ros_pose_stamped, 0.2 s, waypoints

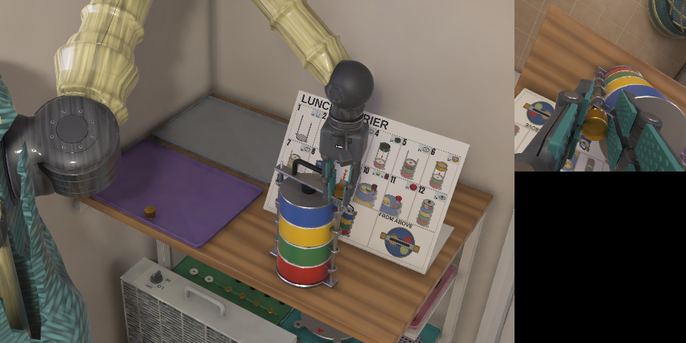R 178 -697 1131, 0 -2 -100, 55 84 -1, 25. Base. Camera -882 -269 1985, 79 -20 -59, -23 -97 2
pose: {position: {x: 0.1776, y: -0.6974, z: 1.1308}, orientation: {x: 0.287, y: 0.958, z: -0.007, w: 0.004}}
gripper: {position: 0.0252}
base: {forward: 0.0000, left: 0.0000, turn_left: 0.000}

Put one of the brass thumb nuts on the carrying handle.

pose: {position: {x: 0.1767, y: -0.6956, z: 1.1292}, orientation: {x: 0.292, y: 0.956, z: -0.002, w: 0.002}}
gripper: {position: 0.0198}
